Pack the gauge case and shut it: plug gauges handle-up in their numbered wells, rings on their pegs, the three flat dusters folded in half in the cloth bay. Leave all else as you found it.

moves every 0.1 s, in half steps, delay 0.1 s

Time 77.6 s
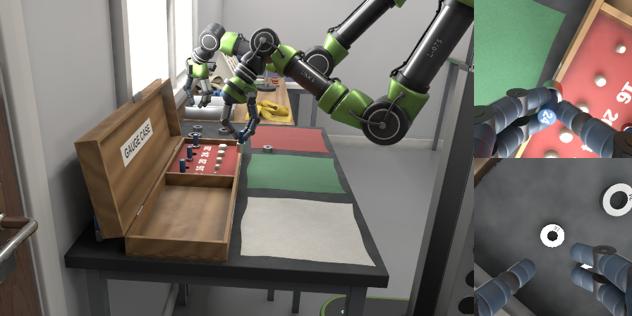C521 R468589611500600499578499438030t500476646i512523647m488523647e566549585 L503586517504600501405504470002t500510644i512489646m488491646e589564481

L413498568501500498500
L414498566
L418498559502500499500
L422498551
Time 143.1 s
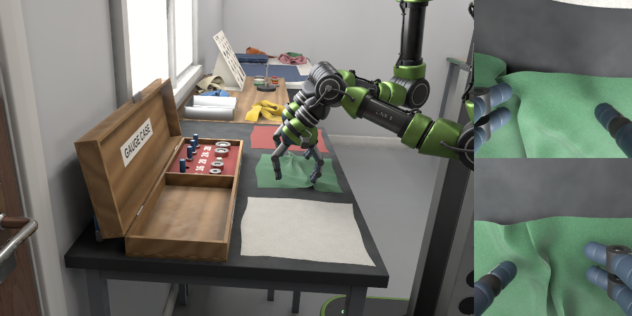C521 R547609544501600500600499495062t500458645i512537648m488538647e639569583 L543609502500600500400500505077t500548646i512455647m488453647e632569456

Rm500502500
Li500499500
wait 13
R504502499499500502500 L504502501
R504506499 L508506500
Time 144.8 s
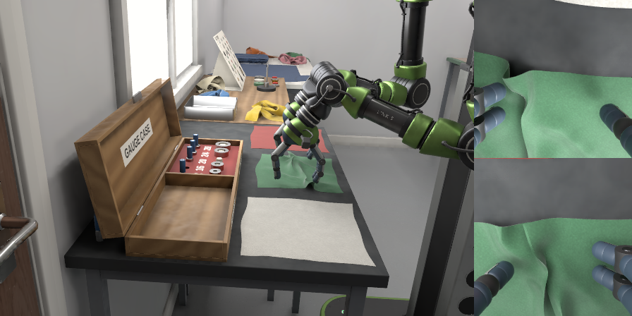C521 R547609544501600500600499495068t500457646i512542647m488542647e640568583 L543609502500600500400500505082t500550645i512452647m488451647e633568456

R506510498 L511508501
R504510499 L513508501
R504508499 L508508500
R502506499 L506508500
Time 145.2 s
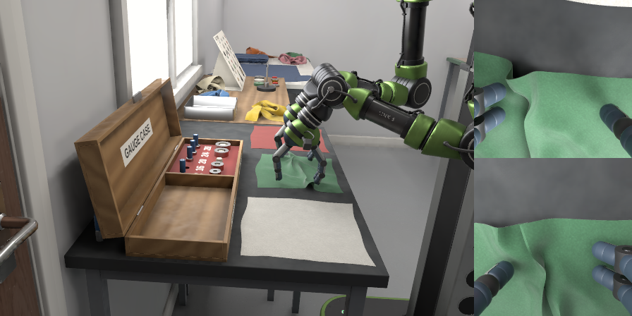C521 R548610544500600500600500495068t500457646i512542647m488542647e641568584 L544610502500600500400500505082t500550645i512452647m488451647e633568455

R502506499 L504506499
R502506499 L502506499
R502506499 L502506499
L502506499
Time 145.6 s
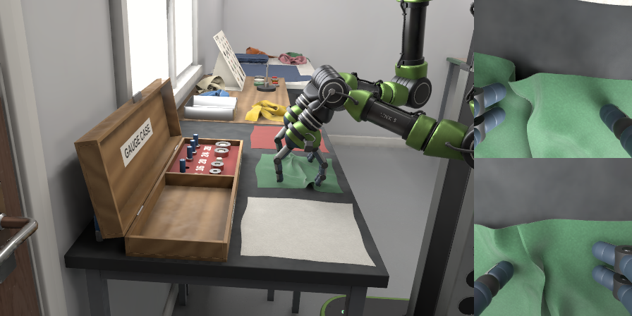C521 R548611544500600500600500495068t500457646i512542647m488542647e641568584 L545611502500600500400500505082t500550645i512452647m488451647e634568455

R502504499
hold
hold
Rt500492500i500510500m500510500 Lt500508500i500490500m500491500
Rt500483500i500521499m500521499 Lt500517500i500479499m500480499
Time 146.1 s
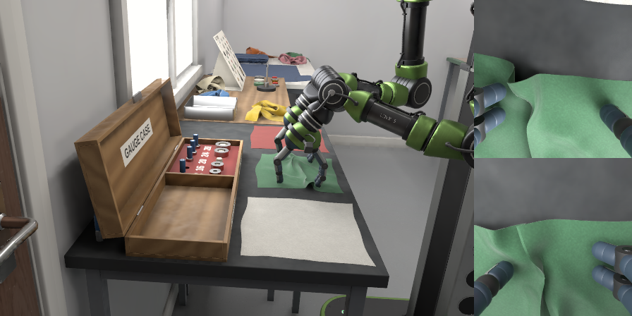C521 R548612544500600499600500495068t500457646i512542647m488542647e641568584 L545612502500600500400500505082t500550645i512452647m488451647e634568455

Rt500480500i500529498m500529498 Lt500519500i500472498m500476498
R504504501i500528497m500527497 Li500473496m500484499
Ri500521496m500519496 Li500482496m500496500
Ri500504499m500499500 Lt500503500i500499500m500502501
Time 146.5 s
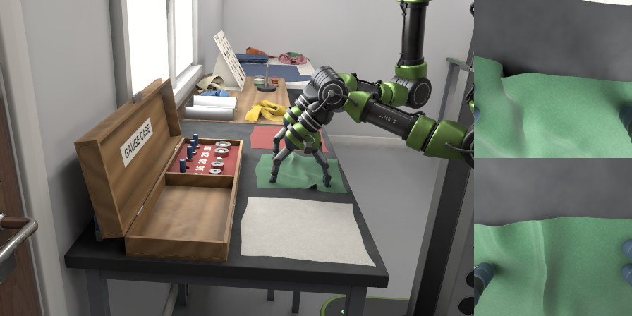C521 R548612544500600499600500495115t500438646i512570645m488570645e641568584 L545612502500600500400500505126t500569646i512424645m488428646e634568455

Ri500493502m500492502 Lt500502500i500508502
Rt500498499i500490502m500490502 Lt500497501i500509504m500503501
Ri500492502 Lt500492502i500508503m500505502
Rt500499500i500497501m500497501 Lt500488502i500507503m500508502
